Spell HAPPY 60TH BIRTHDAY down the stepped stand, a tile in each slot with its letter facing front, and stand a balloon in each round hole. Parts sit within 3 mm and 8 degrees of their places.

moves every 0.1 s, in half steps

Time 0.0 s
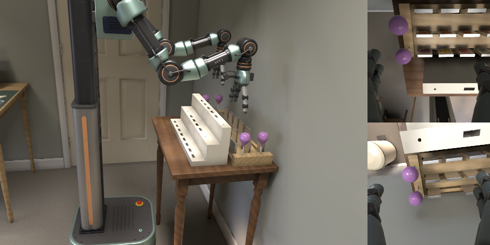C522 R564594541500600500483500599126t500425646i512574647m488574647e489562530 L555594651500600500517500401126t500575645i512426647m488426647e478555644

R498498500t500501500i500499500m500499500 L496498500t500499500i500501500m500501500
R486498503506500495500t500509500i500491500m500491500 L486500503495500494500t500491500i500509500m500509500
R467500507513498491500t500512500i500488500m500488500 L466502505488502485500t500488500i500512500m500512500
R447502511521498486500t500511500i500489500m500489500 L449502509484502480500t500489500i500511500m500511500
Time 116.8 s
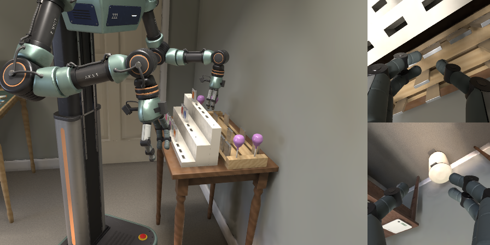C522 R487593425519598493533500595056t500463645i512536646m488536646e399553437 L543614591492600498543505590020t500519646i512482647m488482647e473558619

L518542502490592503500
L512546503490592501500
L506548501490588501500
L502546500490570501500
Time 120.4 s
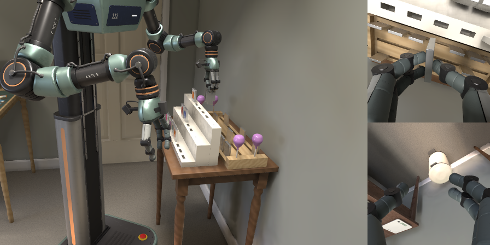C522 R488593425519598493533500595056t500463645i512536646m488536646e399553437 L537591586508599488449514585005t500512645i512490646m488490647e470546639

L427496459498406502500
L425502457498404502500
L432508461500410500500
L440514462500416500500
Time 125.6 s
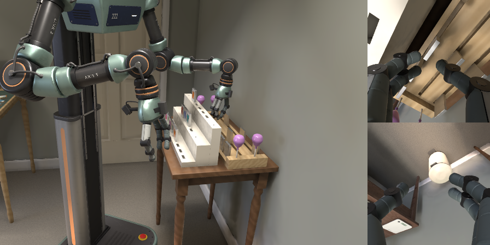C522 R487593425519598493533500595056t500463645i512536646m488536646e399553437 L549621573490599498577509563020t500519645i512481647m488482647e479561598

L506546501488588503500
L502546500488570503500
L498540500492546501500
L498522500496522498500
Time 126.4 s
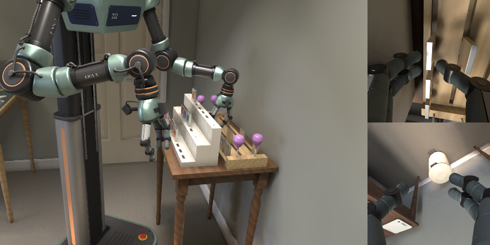C522 R487593425519598493533500595056t500463645i512536646m488536646e399553437 L550630573486599497597514521020t500519645i512481647m488482647e482561596

L498502500
L496516500500498498500
L494532501500496498500t500496500i500505500m500505500
L494538501t500495500i500506500
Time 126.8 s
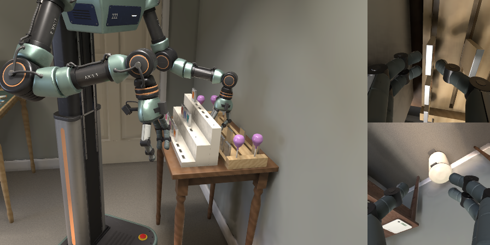C522 R487593425519598493533500595056t500463645i512536646m488536646e399553437 L549635573487599497597514522016t500517646i512483647m488484647e482561595

L498530500500498500500t500495500m500505500
L498518500t500495500i500506500m500506500
Lt500495500i500506500m500505500
L498498502t500497500i500506500m500506500
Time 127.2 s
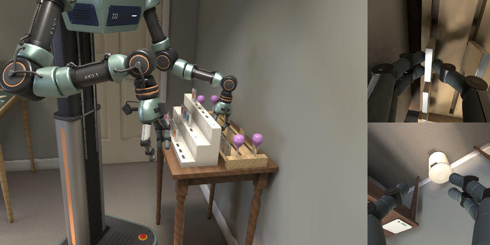C522 R487593425519598493533500595056t500463645i512536646m488536646e399553437 L550639573487599497596514523007t500513646i512489648m488489647e483560594

Lt500497498i500503498m500503498
Lt500493496i500505497m500505497
L498496502t500488494i500507496m500507496
L498478502
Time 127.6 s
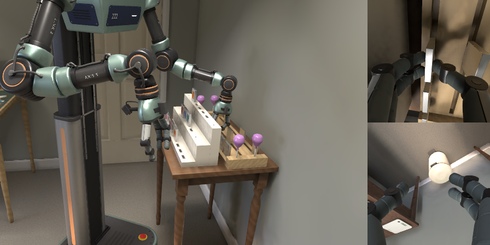C522 R487594425519598493533500595056t500463645i512536646m488536646e399553437 L549638573487599497596514523005t500512645i512490647m488490646e482561594

L498458500500494500500i500508497m500508497
L498442500500464500500t500490496
L498434502500432500500
L496434502500416500500
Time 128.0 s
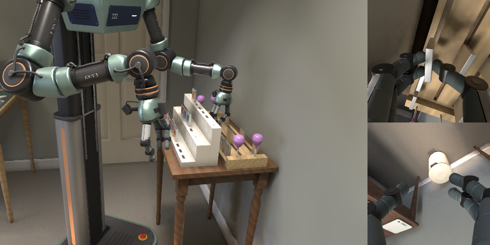C522 R487594425519598493533500595056t500463645i512536646m488536646e399553437 L549627573488599493587513547005t500512645i512490647m488490646e480561598

L498432502500408500500
L498432502500404500500
L498434502500406500500
L494434505498406500500
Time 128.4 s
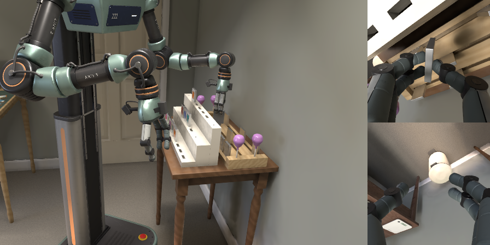C522 R487593425519598493533500595056t500463645i512536646m488536646e399553437 L549611573497599487528513595005t500512645i512490647m488490646e477561605

L493432507498402500500
L487436515500404500500
L484442524500406500500
L477450532498406500500
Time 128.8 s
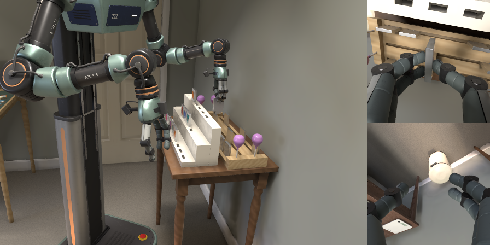C522 R487593425519598493533500595056t500463645i512536646m488536646e399553437 L547599576506599488467513594005t500512645i512490647m488490646e473559615

L470458541498404502500
L467468548500404502500
L465476554500404500500
L465480552500408500500
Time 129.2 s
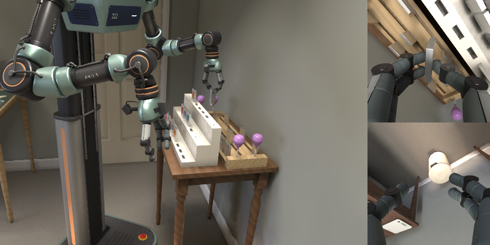C522 R487593425519598493533500595056t500463645i512536646m488536646e399553437 L540592587513599496410514541005t500512645i512490647m488490646e469553631

L463482550498408500500
L456486545498412500500
L450490539500418502500
L443498528500446502500
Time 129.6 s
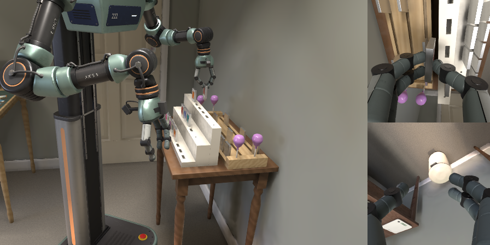C522 R487593425519598493533500595056t500463645i512536646m488536646e399553437 L530589597513599503403513482005t500512645i512490647m488490646e466539648

L442506518500478500500
L457514508
L476520504
L490516501
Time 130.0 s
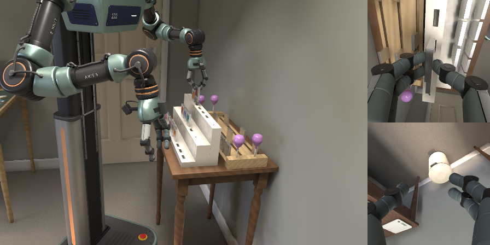C522 R487593425520598493533500595056t500463645i512536646m488536646e399554437 L523592598513599504404513477005t500512645i512490647m488490646e462531655

hold
hold
hold
L500504502498500502500
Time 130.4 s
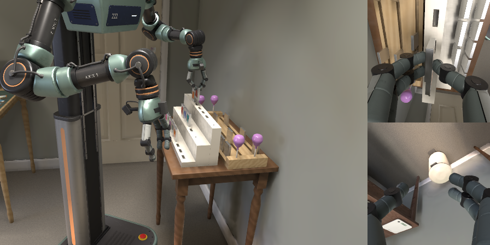C522 R488593425519598493533500595056t500463645i512536646m488536646e399554437 L523593598512599504404513477005t500512645i512490647m488490646e461532654

L500512502498500504500
L500514502500500504500
L498510500
L498508500
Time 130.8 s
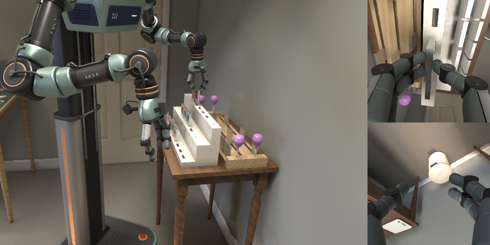C522 R488593425519598493533500595056t500463645i512536646m488536646e399554437 L523596599510599504403511477005t500512645i512490647m488490646e460536652

L498508500
L498508500
L498508500
hold
